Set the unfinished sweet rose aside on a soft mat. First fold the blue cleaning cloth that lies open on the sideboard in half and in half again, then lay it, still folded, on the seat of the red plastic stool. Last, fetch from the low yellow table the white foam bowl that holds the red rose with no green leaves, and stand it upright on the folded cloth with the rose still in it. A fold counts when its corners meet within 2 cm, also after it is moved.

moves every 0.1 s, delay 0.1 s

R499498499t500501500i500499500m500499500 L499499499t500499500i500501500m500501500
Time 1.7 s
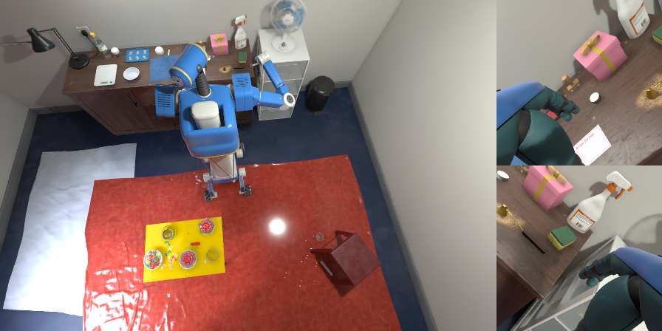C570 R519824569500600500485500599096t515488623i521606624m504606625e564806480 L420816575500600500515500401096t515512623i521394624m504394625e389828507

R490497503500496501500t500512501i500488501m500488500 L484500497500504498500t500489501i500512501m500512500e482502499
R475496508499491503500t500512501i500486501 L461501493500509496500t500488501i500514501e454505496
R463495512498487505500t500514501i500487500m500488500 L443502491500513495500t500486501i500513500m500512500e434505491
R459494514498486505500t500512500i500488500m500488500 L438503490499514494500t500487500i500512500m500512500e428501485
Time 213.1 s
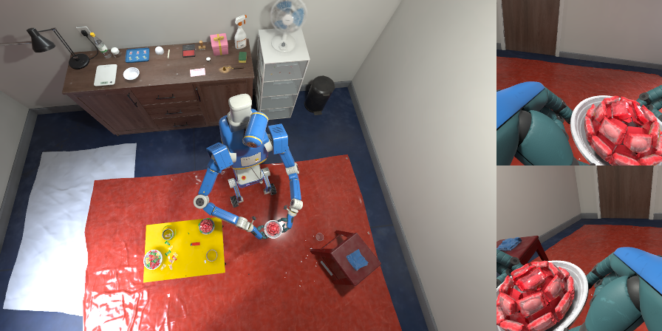C570 R536920278572565525532500405032t515515624i515580625m506544572e419879326 L560920286427564475467500595033t515486624i515421625m506456573e591918399

B512501508
B521504515
B529506521
B536508526
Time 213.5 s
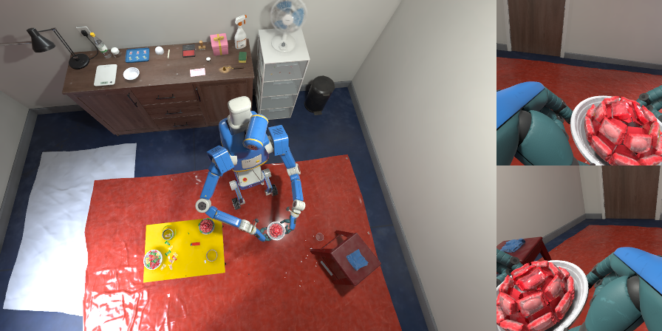C570 R544920273572564527536500407032t515515624i515580625m506544572e424879319 L567920282429564472464500593033t515486624i515421625m506456573e594918398

B543509531
B550510537
B555511541
B559513544
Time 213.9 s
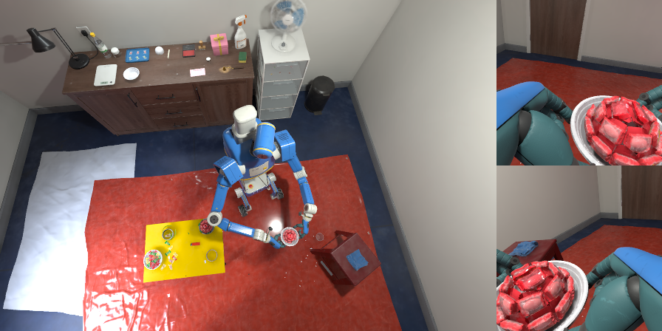C570 R571920262568564535545500411032t515515624i515580625m506544572e445879297 L593920273432564465455500589033t515486624i515421625m506456573e607918391

B562514546
B566515549
B567515550
B568515551
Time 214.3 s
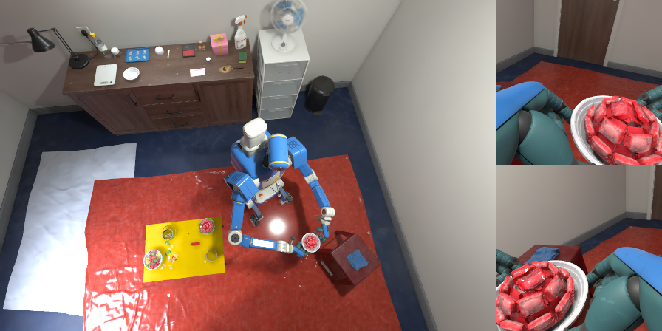C570 R611921250563564544557500418032t515515624i515580625m506544572e480879268 L631920265437564456442500582033t515486624i515421625m506456573e627918384

B569515552
B566515550
B565515548
B562514546
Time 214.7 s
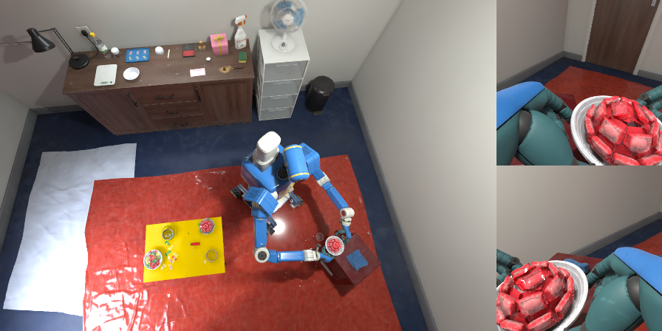C570 R654921245555564553569500428032t515515624i515580625m506544572e523879242 L672920262445564447431500572033t515486624i515421625m506456573e650918379

B558512543
B553511539
B546509534
B540508530
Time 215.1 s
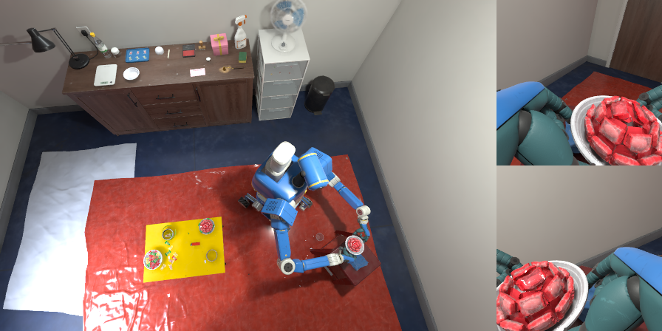C570 R690921245548564560578500437032t515515624i515580625m506544572e562879225 L706921265452564440422500563033t515486624i515421625m506456573e670918378

B532507525
B525505519
B518503513
B509502507
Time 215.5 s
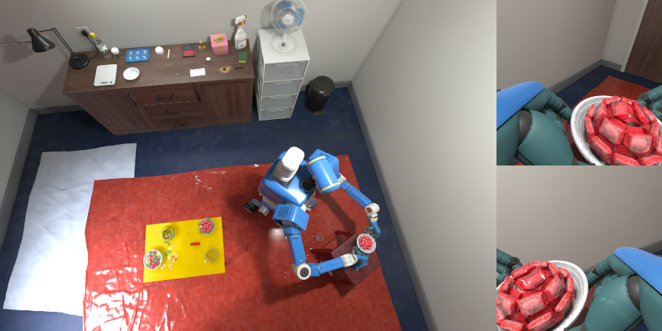C570 R710921248543565563582500443032t515515624i515580625m506544572e586879218 L725921268456564437418500557033t515486624i515421625m506456573e682918379

hold
hold
hold
hold
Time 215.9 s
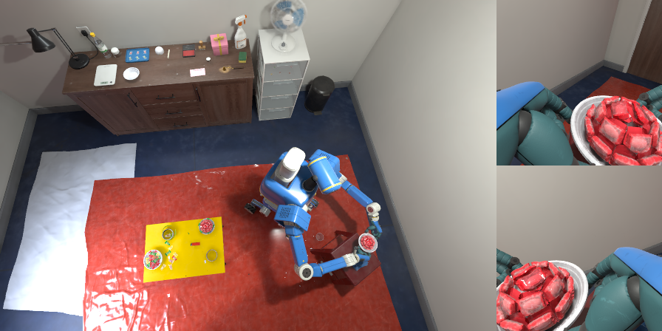C570 R712920248543564563583500444032t515515624i515580625m506544572e589879217 L726920269457564437417500556033t515486624i515421625m506456573e683918379

hold
hold
R498505489500498500500 L497505490500499500500
R497512477500497500500 L495512478500497500500
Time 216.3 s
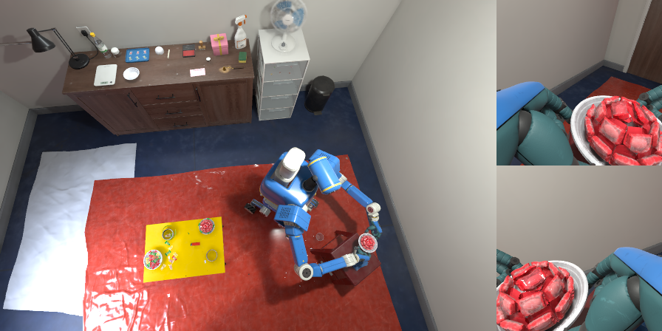C570 R712921248543564563583500444032t515515624i515580625m506544572e589879217 L726920269457564437417500556033t514486624i515421625m506456573e683918379

R497515470500497500500 L493516472500496500500
R497515470500496500500 L493515472500496499500t501499500
R498515471500496500500 L493514473500496499500
R497515472500496500500i500499500 L493515473500496500500e496499482
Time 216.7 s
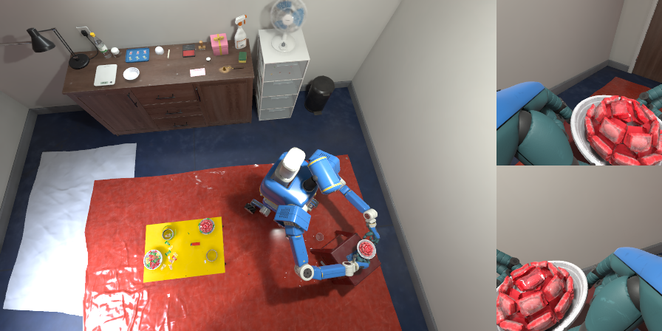C570 R711927235539564566586501448032t515515624i515580625m506544572e590877217 L724927257460564434415500552033t515486624i515421625m506456573e681919372

R497515473500496499500 L493516474500496500500e500496485
R498515474499496499500 L493515475500496500500e503494486
R498517478499497500500 L494516478499497500500t500499500e504493488
R498518481499498500500 L495518482499497499500e505493490
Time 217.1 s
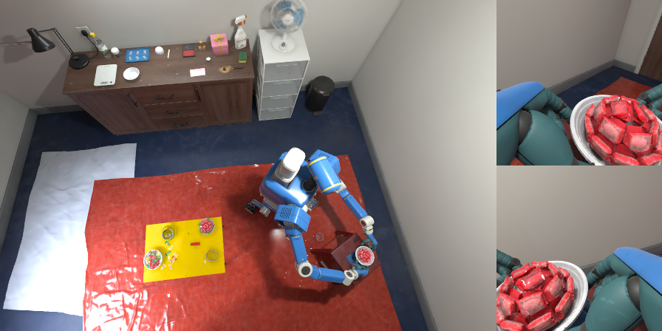C570 R710935224536564568588500453032t515515624i515580625m506544572e591887221 L721935246464564433412500547033t515486624i515421625m506456573e680917365

R498519486500498500500 L497520487i501501500e505494493
R499521490 L497520490500498500500e505494494
R499520494499499500500 L498519493e505495494
R499519495499499500500 L498518494500499500500i500501500e501497493
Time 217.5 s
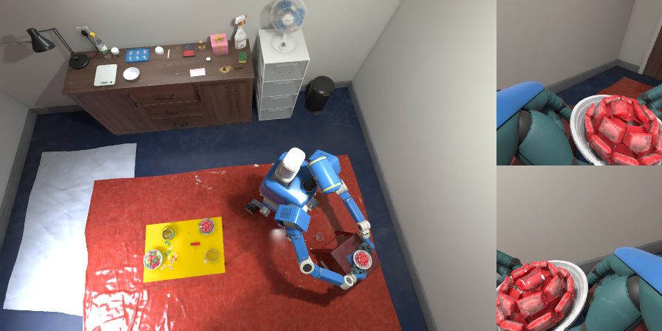C570 R709945218534564569590500456032t515515624i515580625m506544572e598894227 L720945240466564431410500545032t514486624i515421625m506456573e682914361

R500515496 L499515496e498499493
R500512498 L499513498e497500494
R500510500 L500510500e498500496
R499509501m500500501 L499509500e499499497
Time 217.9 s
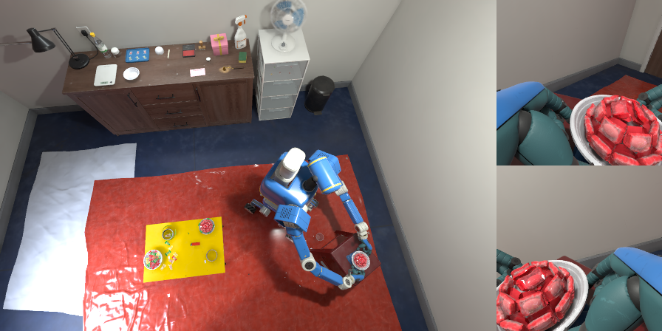C570 R709950216534564569590500456032t515515624i515580625m506544572e601895229 L720950238466564431410500544032t514486624i515421625m506456573e682914360

R500508501 L499508500
R500507501 L499508501
R500504501
L500501501
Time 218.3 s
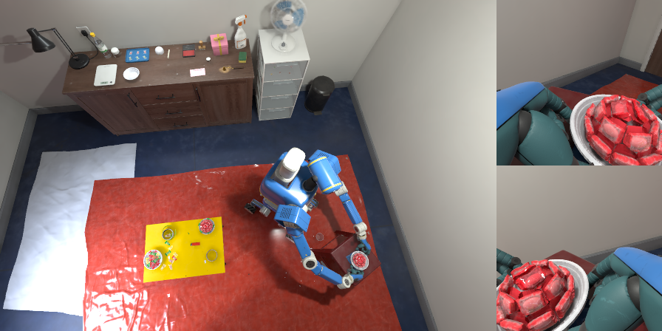C570 R709954216534564569590500456031t515515624i515579625m506544573e604897232 L720954238466564431410500544032t514485624i515421625m506456573e681914359

hold
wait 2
R499498500t500499501i500502501 L500498502t501501501i500498501m500500501
R498497498t500490501i500510501 L501497503t501510502i500490502
R497497496t500480501i500518500m500500501 L502497506t500519501i500481501m500500501
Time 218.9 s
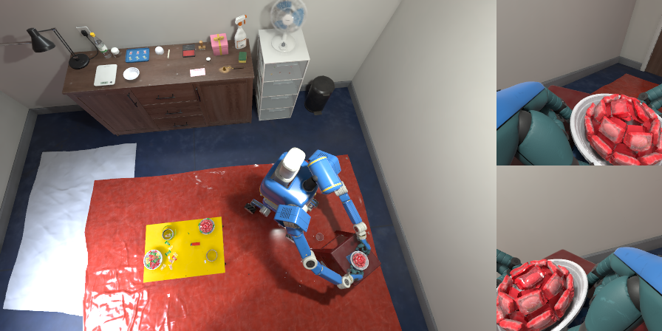C570 R709955216534564569590500456032t515515624i515580626m506544573e604897232 L720955239466564431410500544032t515486624i515421625m506456573e681914359

R496496493t500479499i500518499 L503496508t500520499i500481499m500500501
R495494491i500512498 L505494511
R493491489 L506491513
R492486487 L507487515
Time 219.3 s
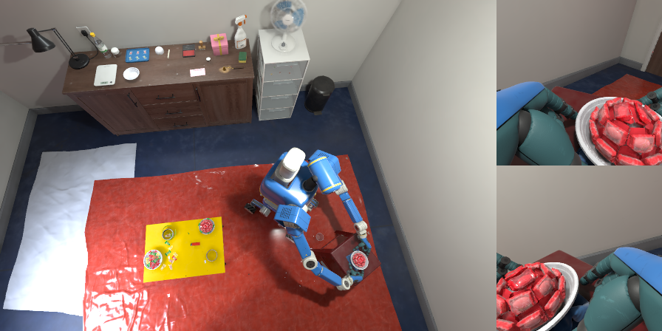C570 R708954213534564569590500456063t515494625i515600625m506544574e604896231 L722953241466564431410500544063t515506625i515400625m506457574e682915362

R491481485 L507482516
R489476485 L506477519
R486472485 L504473522
R478468487 L498468526
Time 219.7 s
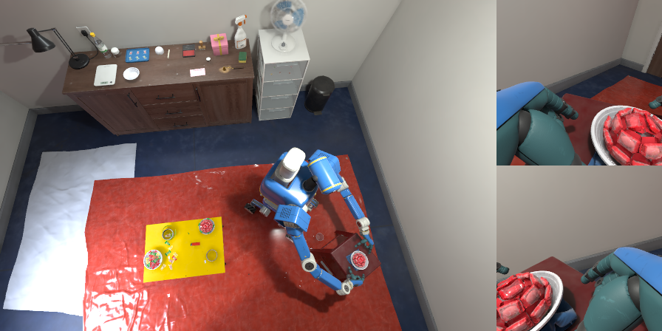C570 R703946206534564569590500456066t515492624i515602625m506544574e598892226 L725946249466564431410500544065t515508624i515400626m506457574e685915371

R471464489 L492465530
R466462490e458483481 L489462534
R464460490 L487460535
R464460490 L487460536e504496533
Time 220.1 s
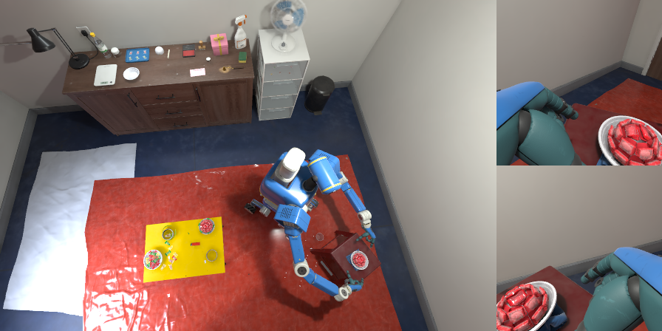C570 R693934201534565568590500456066t515492624i515602625m506544574e586888220 L722933260467564431410500544065t515508624i515400626m506457574e685916381

R467463491 L488464533e505494529
R479476495 L492477521
R492490499 L497490508
hold
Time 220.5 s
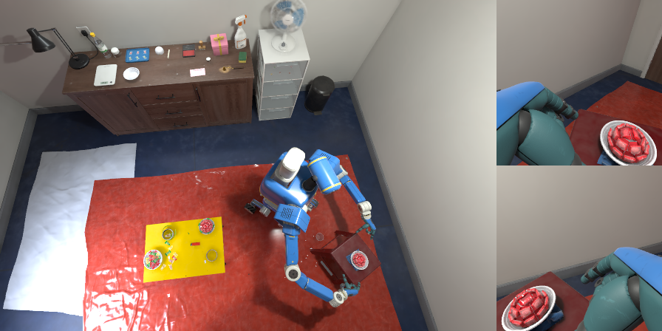C570 R681920198534565568590500456066t515492624i515602625m506544574e571880216 L717920273467564431410501544065t515508624i515400626m506457574e686915393

R500499500
hold
hold
hold
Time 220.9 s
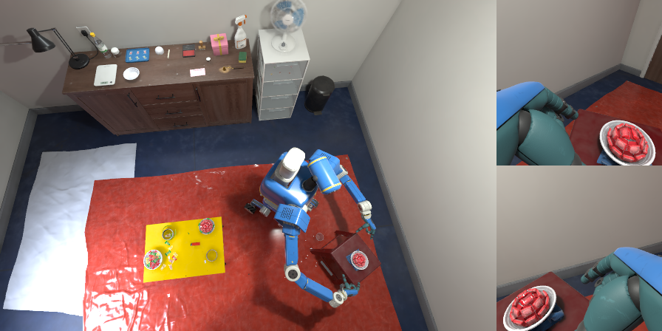C570 R680920197534564569590500456066t515492624i515602625m506544574e571880216 L717920273466564431410500544065t515508624i515400626m506457574e686915393

L500499501
L500499501
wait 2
R506504505495498505500 L506505501500501500500
R512509509489496509500 L511510501500502500500
R516510512486494512500 L515513501500503500500
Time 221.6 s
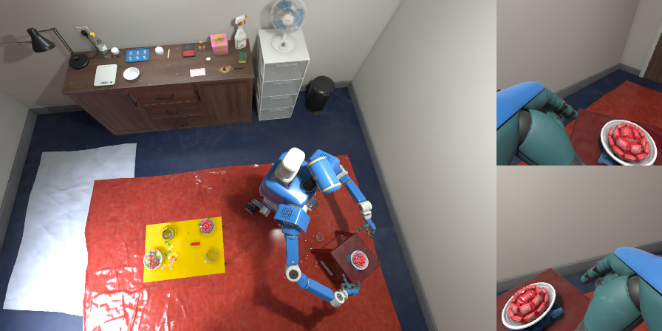C570 R682921198530569566591502458066t515492624i515602625m506544574e572880215 L719921273466564432411500545065t515508624i515400626m506457574e687915393

R515510512486494512500 L514513501500503500500
R515510511486495512500 L514512501500503500500
R515511511486495512500 L514512501499503500500
R515511512486495512500 L514513501499503500500
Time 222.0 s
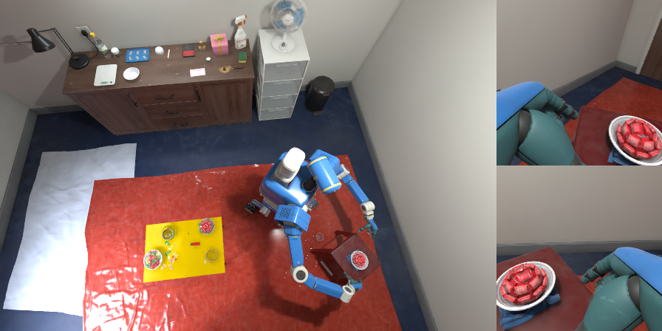C570 R687927202512584553593510464066t515492624i515602625m506544574e581875214 L725927273462564433413500549065t515508624i515400626m506457574e689913393

R515511512486494512500 L514513501500503500500
R514512512486495511500 L514512501
R512514512487495511500 L514512501500502500500
R510518513489496508500e522498506 L513513501500503500500
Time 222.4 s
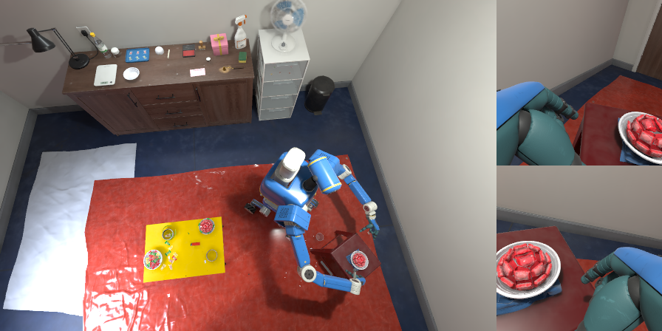C570 R693933207494593535593518468066t515492624i515602625m506544574e592871215 L731933273460564435415500552065t515508624i515400626m506457574e691911392

R508520514491498504500e516499504 L514513501500503499500
R505521513493499502500e510504504 L513513500500503499500
R503520512494498502500 L513513500500503500500
R502518509496499501500 L514512500500503500500
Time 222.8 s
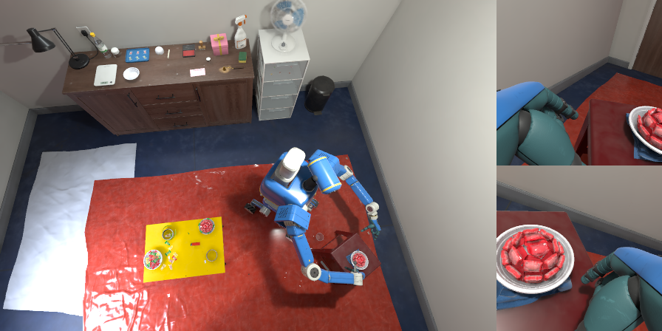C570 R696942211486596523593521469066t515492624i515602625m506544574e599871217 L736939273457564437417500556065t515508624i515400626m506457574e693909390

R501515506497499501500 L513511501500503500500
R500509503 L508506501
R500502501
hold
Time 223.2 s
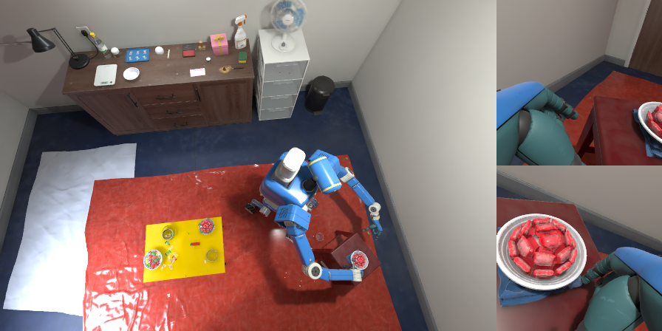C570 R696948213484597520593521469066t515492624i515602625m506544574e601874219 L741943274455564438419500559065t515508624i515400626m506457574e694908385

hold
hold
R500501501 L499499500
R500504501
R499505501499500500500
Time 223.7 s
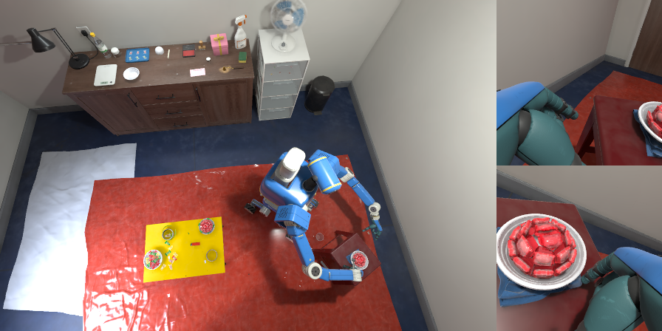C570 R696948213485597520593521469066t515492624i515602625m506544574e601874219 L741943274455564438419500559065t515508624i515400626m506457574e694908385

R499505501
R499505502499500500500
R499505501
hold
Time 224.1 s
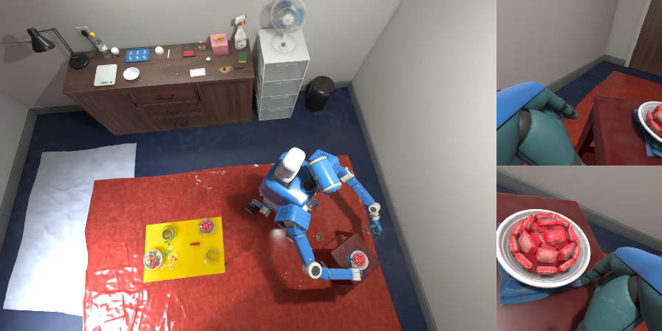C570 R696951214484597519593521469066t515492624i515602625m506544574e602875219 L740944273455564438419500559065t515508624i515400626m506457574e694908385

R500500501
R500499501
hold
hold
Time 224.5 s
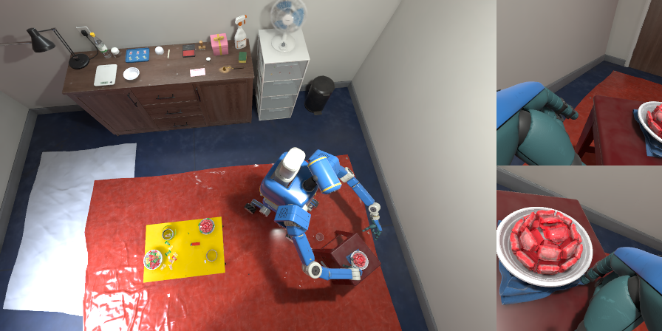C570 R696952214484597518593521469066t515492624i515602625m506544574e602876220 L740944273455564438419500559065t515508624i515400626m506457574e694908385

R499499500
R499500501499500500500
R500500501495499502500i501500500
R500499502491498503500
R501498503488497504500
R501499503487497504500i500499500
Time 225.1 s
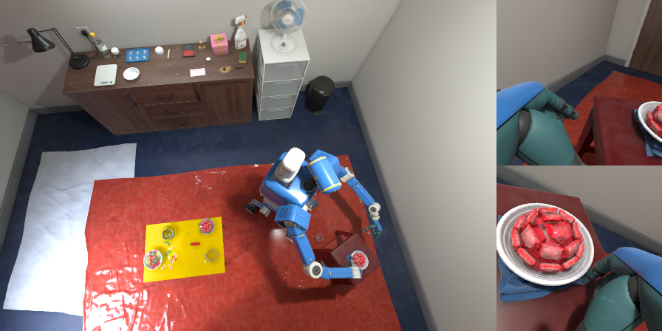C570 R696953214482598512593521469066t515492624i516602625m506544574e603875220 L740944273455564438419500559065t515508624i515400626m506457574e694908385

R501499503487497505500i500498500
R500499503487497505500i500497501
R500498503487497504500i500496501
R500499503488498504500i500495501
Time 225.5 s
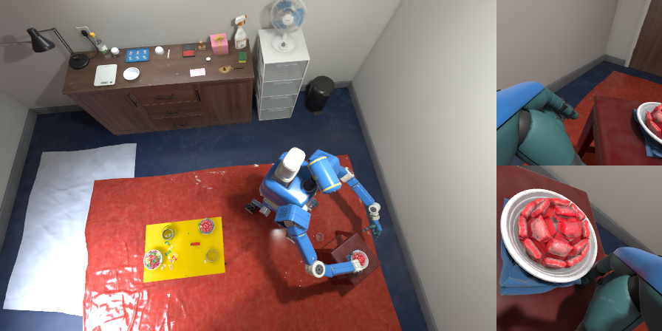C570 R696953214476597493593521469065t515492624i516600625m506544574e606873221 L740944273455564438419500559065t515508624i515400626m506457574e694908385

R500499503490498503500i500495501
R500499502493498503500i500496501
R499499501i500497501
hold
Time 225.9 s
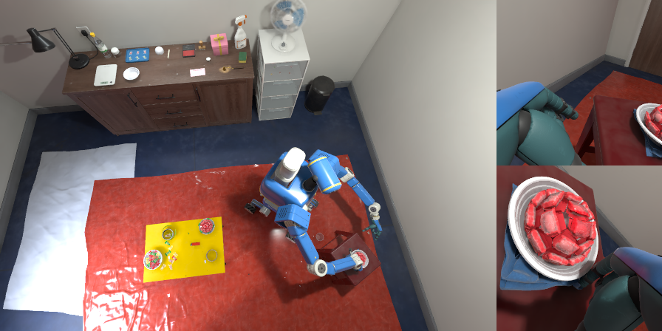C570 R696953214472593478593521469062t515492624i516594626m506544574e609872222 L740944273455564438419500559065t515508624i515400626m506457574e694908385

Ri500498500
hold
hold
R499496498502501499500i500507499
R498493495505501498500i500509499e494494496
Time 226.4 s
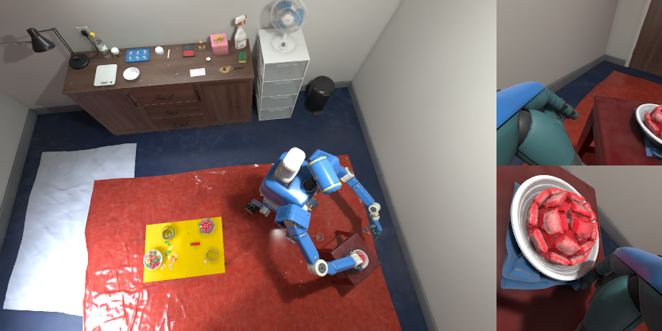C570 R696953214471593478593521469061t515492624i516592627m506544574e610872222 L740944273455564438419500559065t515508624i515400626m506457574e694908385

R497489492509502497500i500508498
R496485490512503496500
R495480487514503495500
R494476484515503494500
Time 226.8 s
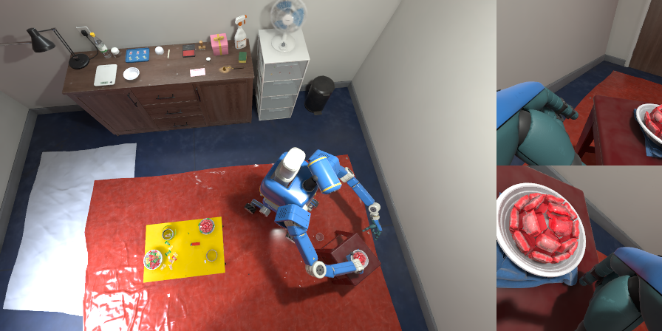C570 R695948211475597492593521469064t515492624i516598626m506544574e606870220 L740944273455564438419500559065t515508624i515400626m506457574e694908385

R493473483516504494500
R493471482517504494500
R492472483517504493500
R490477486517504492500
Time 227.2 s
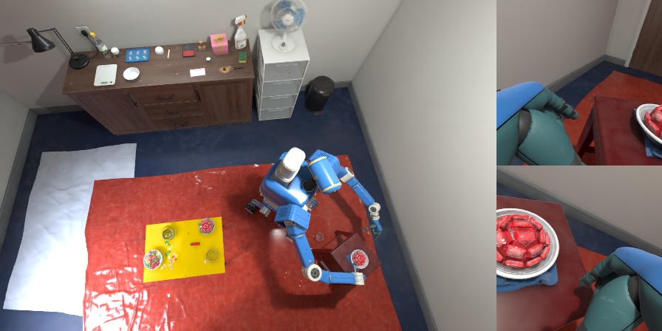C570 R693936204485597519593520469064t515492624i516597626m506544574e597867216 L740944273455564438419500559065t515508624i515400626m506457574e694908385

R488481490516505490500
R487485493515505489500
R487486494514505489500
R487487494514505488500
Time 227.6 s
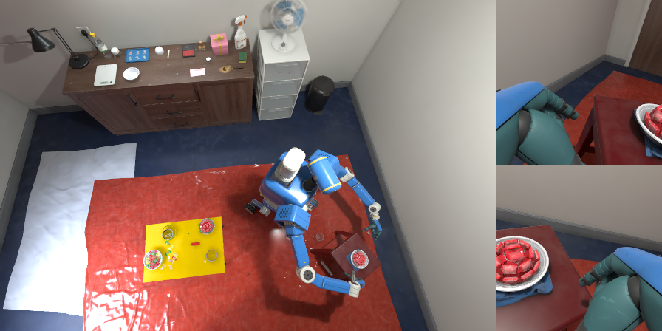C570 R689930201499592538593515467064t515492624i516597626m506544574e590869214 L740944273455564438419500559065t515508624i515400626m506457574e694908385

R488487494514505488500
R487488495515505489500e480509501
R487487495515505489500
R488487495514505488500
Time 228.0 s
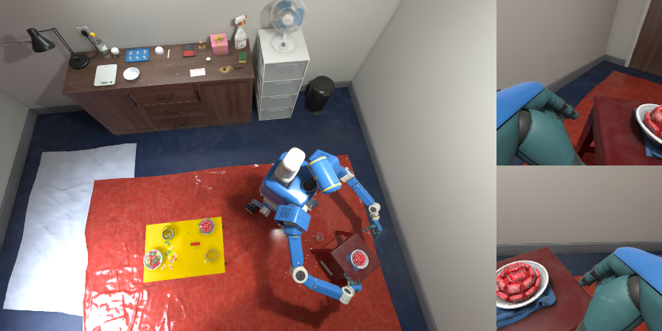C570 R684924199519579558592506462064t515492624i516597626m506544574e578874214 L740943273455564438419500559065t515508624i515400626m506457574e694908385

R488488495514505488500
R488489495513505489500
R492493497509503493500
R497496499
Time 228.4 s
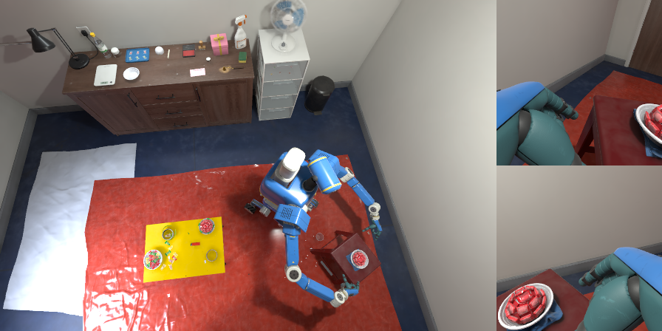C570 R681920198533566568590500456064t515492624i516597626m506544574e572878215 L740944273455564438419500559065t515508624i515400626m506457574e694908385

hold
hold
hold
L484487505500497500500
L469476509500494500500
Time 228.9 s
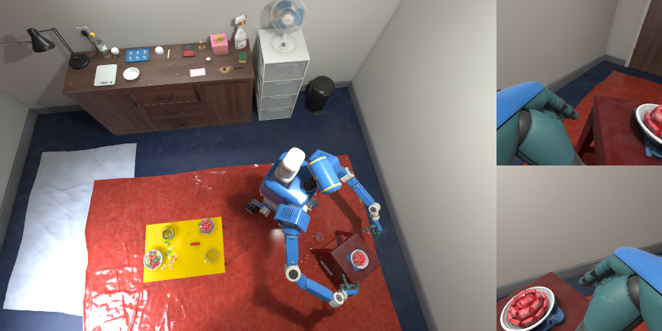C570 R680920197534564569590500456064t515492624i516597626m506544574e572879215 L740944273455564438419500559065t515508624i515400626m506457574e694908385

L460470511500492500500
L460470511500492500500
L460471510499492500500
L463473510499493500500
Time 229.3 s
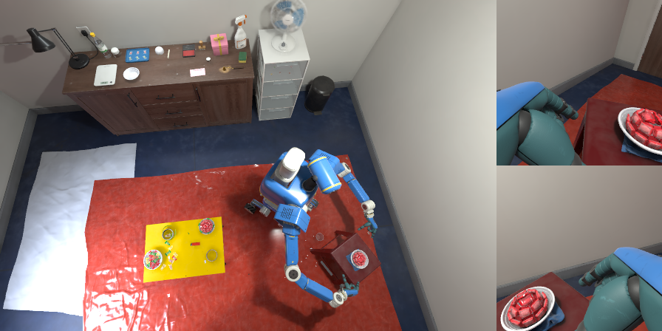C570 R680920197534564569590500456064t515492624i516597626m506544574e572879215 L726933277462565434414500550065t515508624i515400626m506456574e690911397

L477481506499495501500
hold
L499498500500500500500
hold
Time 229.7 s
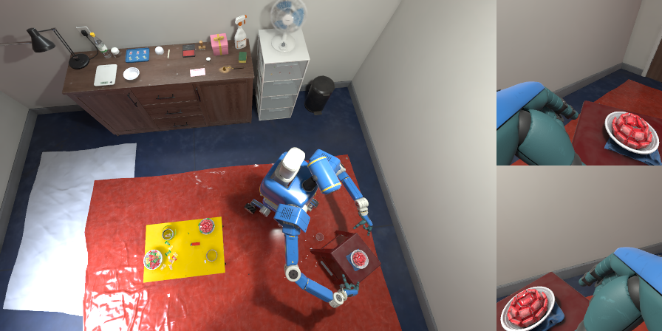C570 R680920197534564569590500456064t515492624i516597626m506544574e572879215 L716926279467564431410500543065t515508624i515400626m506456574e683916401

hold
hold
L500499501
hold
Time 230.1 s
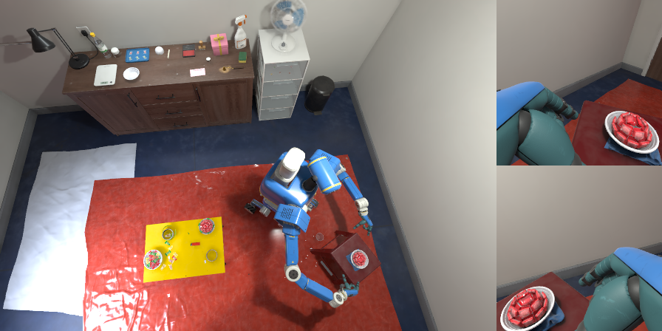C570 R680920197534564569590500456064t515492624i516597626m506544574e572879215 L716926279467564431410500544065t515508624i515400626m506456574e684916400

hold
hold
hold
hold
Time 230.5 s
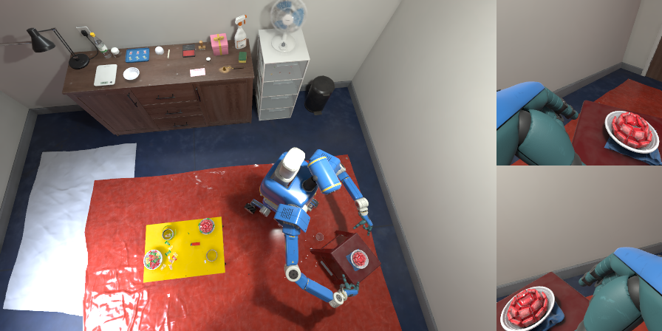C570 R680920197534564569590500456064t515492624i516597626m506544574e572879215 L716926279467564431410500544065t515508624i515400626m506456574e684916401

done
